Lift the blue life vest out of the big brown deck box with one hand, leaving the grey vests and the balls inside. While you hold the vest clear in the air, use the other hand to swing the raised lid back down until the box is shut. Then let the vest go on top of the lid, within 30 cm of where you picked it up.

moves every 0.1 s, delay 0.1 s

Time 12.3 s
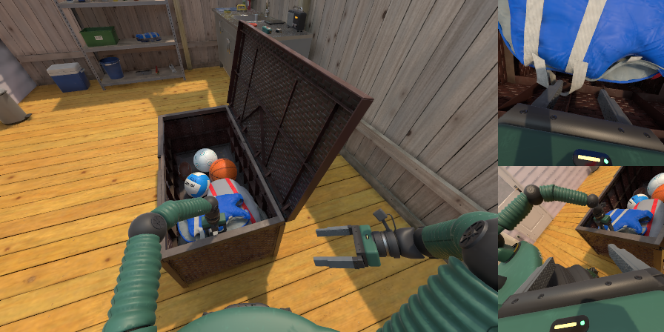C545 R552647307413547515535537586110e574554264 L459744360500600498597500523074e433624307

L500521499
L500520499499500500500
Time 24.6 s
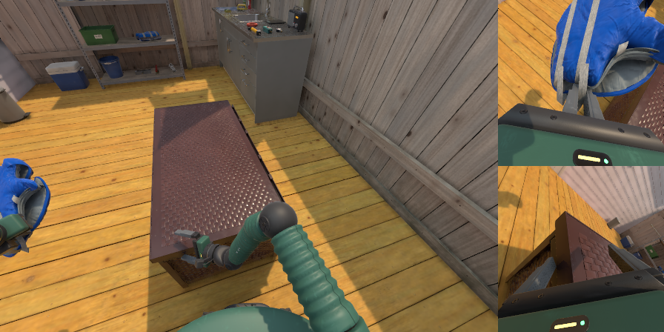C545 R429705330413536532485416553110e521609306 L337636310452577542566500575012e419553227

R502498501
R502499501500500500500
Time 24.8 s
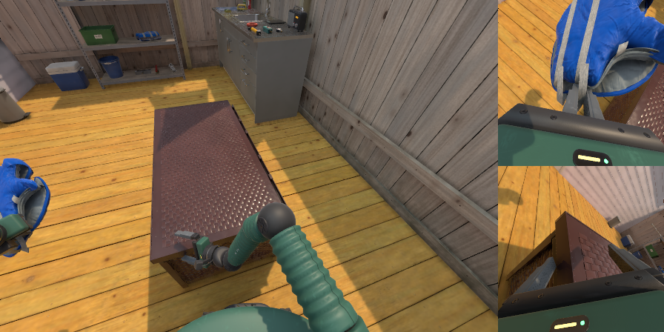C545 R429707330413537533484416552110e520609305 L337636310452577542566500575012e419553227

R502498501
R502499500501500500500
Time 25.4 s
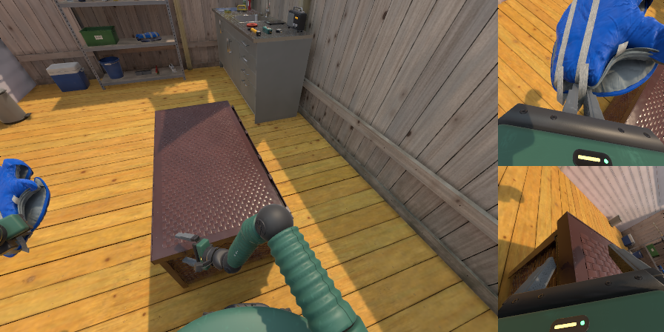C545 R429709329414538534483416552110e518610306 L336636310452577542566500575012e418553228

R504500488
hold
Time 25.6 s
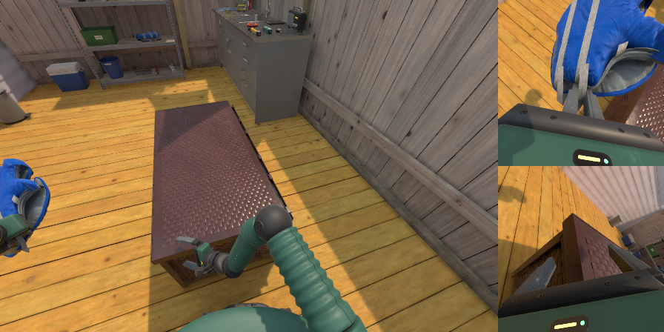C545 R430710326414539534483416551110e517611305 L336636310452577542566500575012e418553228

hold
hold
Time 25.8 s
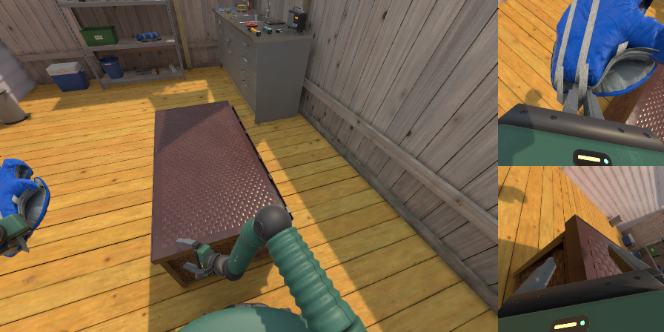C545 R431710325414539534483416551110e517611305 L336636310452577542566500575012e418553228

hold
hold
R501498500
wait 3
R504488492 L510497506501502501500
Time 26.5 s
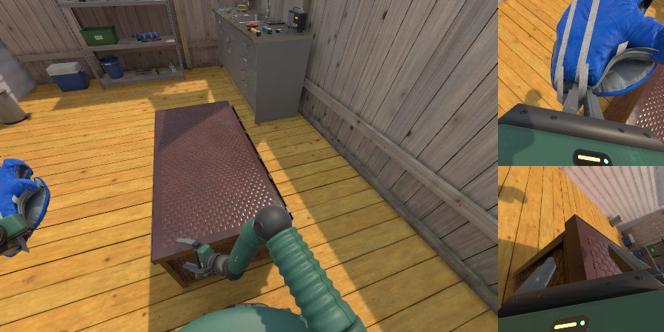C545 R431710325414539534483416552110e517611305 L336636310452577542566500575012e418553228

R509478484 L522498514501504501500
R520469481499501500500 L534499522502506502500
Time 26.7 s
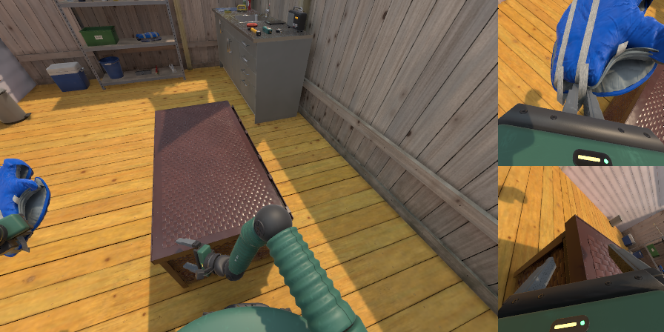C545 R431709324414539534483416552110e517609305 L337636311452577543567500574012e419553228

R531465483498502499500 L541499527502508502500
R543469492496505498500 L545500530501509501500
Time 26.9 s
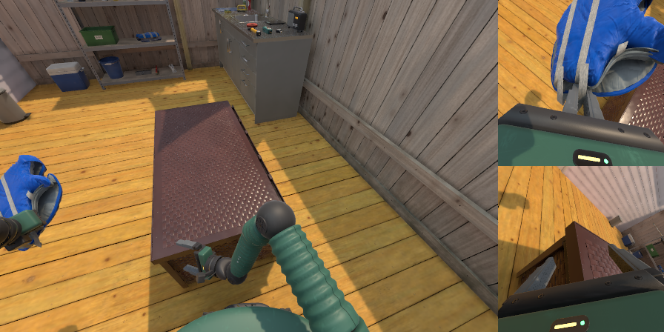C545 R435703320415539534483416552110e519603304 L344637316454576545570500571012e421551230

R550475502494507497500 L546500531501509501500
R554481509493508497500e535468496 L546501532502509501500
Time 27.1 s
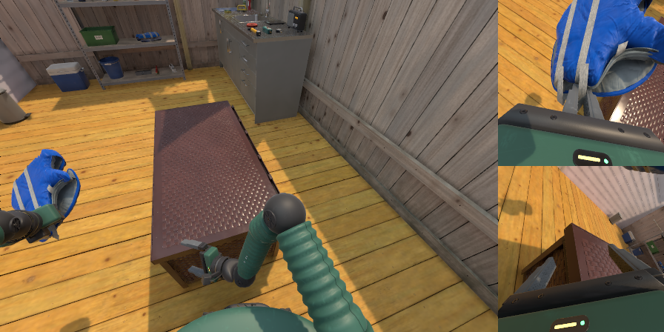C545 R446695318417542537483419556110e527590303 L356638324458576548575500566012e425550234

R556483512493508497500e539471495 L547500532503509501500
R556484513493508497500 L547500531503509501500
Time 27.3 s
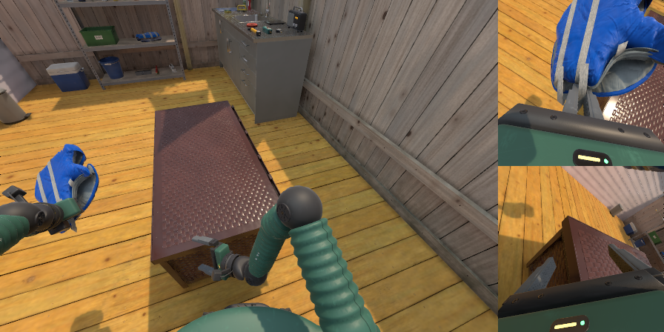C545 R457691320420546539485422561110e535583302 L365639331461576552580500560012e427549237

R556485513493508497500 L547500531502509502500
R556485514493508497500 L546501530502510501500
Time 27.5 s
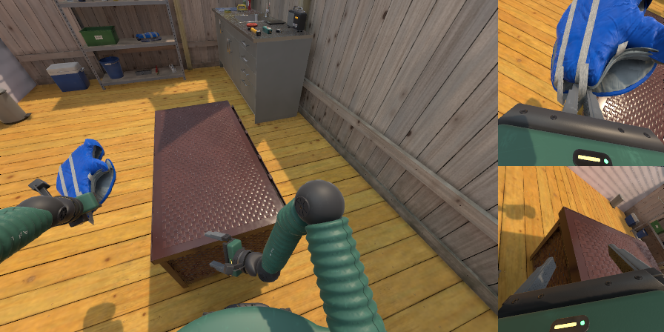C545 R466689322423549541486425565110e539580300 L372639336463575554583500557012e428549238

R557485514493508497500 L546500531502510501500
R556484513493508497500 L546500530502509501500
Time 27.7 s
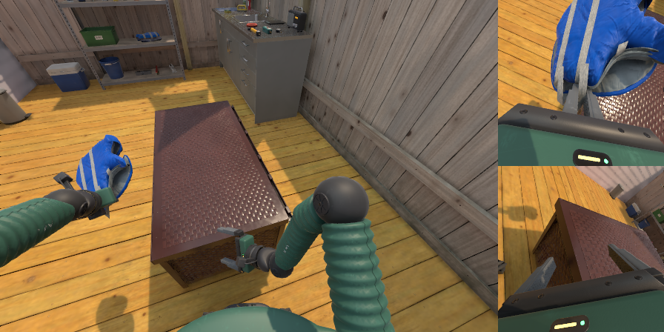C545 R478686325427553543489429569110e546574297 L382640343467575557586500551012e430549241

R556485513493508497500 L547500531503509501500
R555485513493508497500 L547502529503510501500
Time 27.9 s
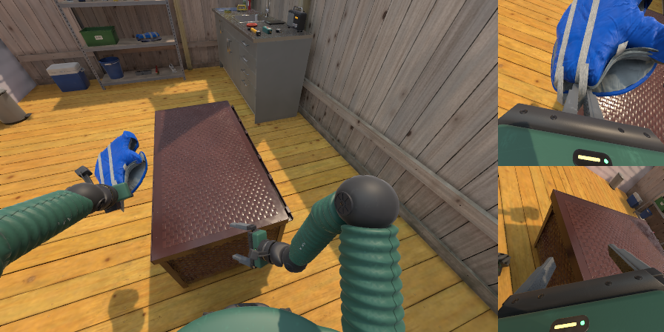C545 R489683328430557544492433573110e553568292 L392641350470575559589501545012e431549245

R550486512494507497500 L547505527503510501500
R540489509496505498500 L547509524502509501500
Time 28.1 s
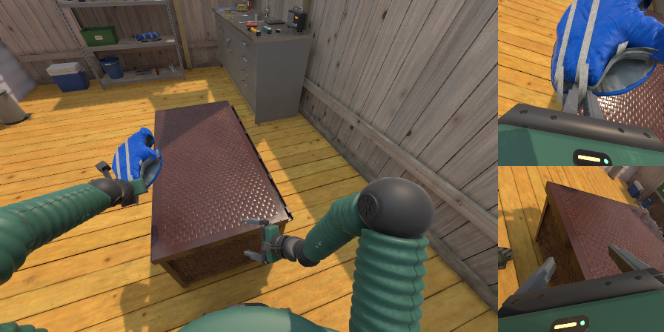C545 R501680330434560545495437577110e558563286 L402643357474575561592500538012e431550249

R528493507497504499500 L546514521501509501500
R514496503498502499500 L542519515499506501500
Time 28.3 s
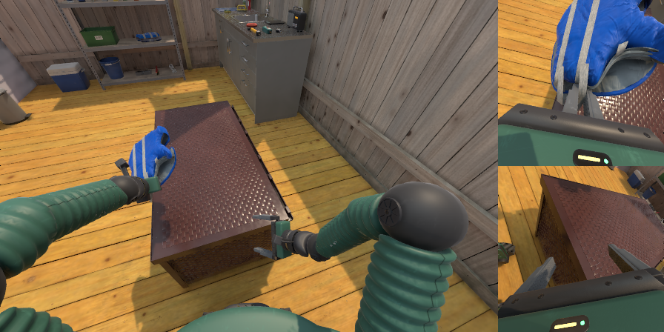C545 R509678333437563545497440580110e561560281 L412646362478574563595501532012e433551254

L538521510496502500500
R500498499 L535524506495500500500
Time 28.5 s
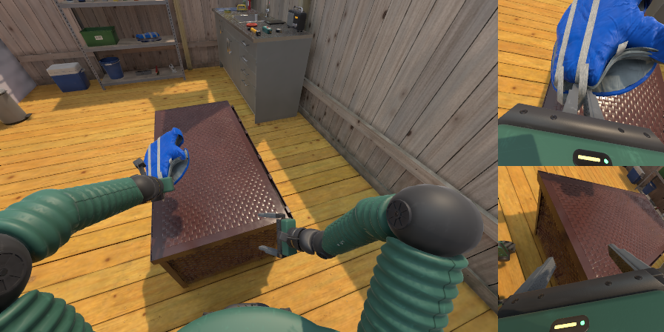C545 R513677333438564545498441581110e562559279 L421651366481576563596502527012e433552260

R500498500 L533527504495500501500
L532529501495501501500
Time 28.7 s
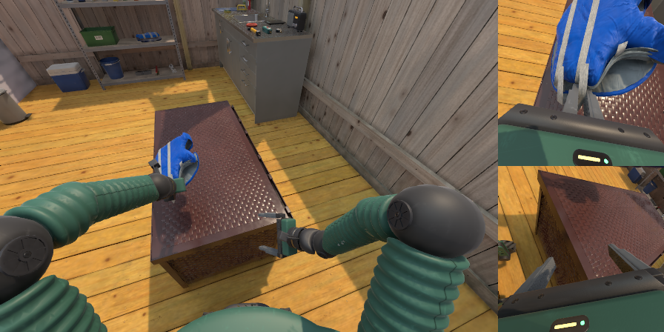C545 R513677333438565545498441581110e562559279 L428657367481579558596503528012e433555266

L531531498495501500500
L530532497496500500500
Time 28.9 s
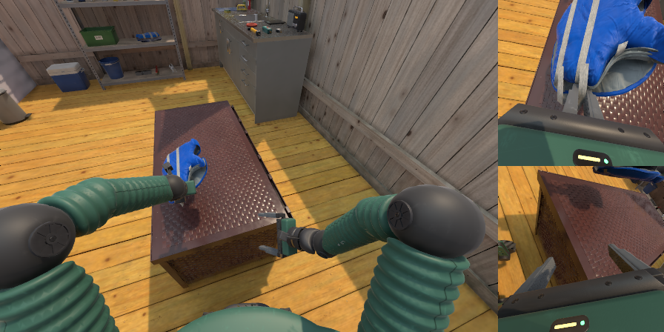C545 R513677334438565545498441581110e562559279 L437666367480583553596506527012e435560274

L529532497496500501500
L528532497495500501500
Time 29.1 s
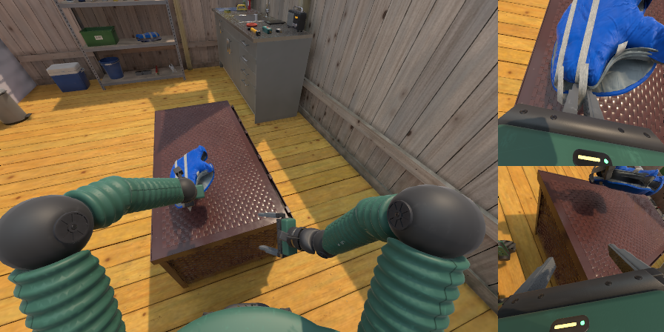C545 R513677334438565545498441581110e562559279 L443674367480585549596507528012e436564281

L527530497495500500500
L523525498497500500500
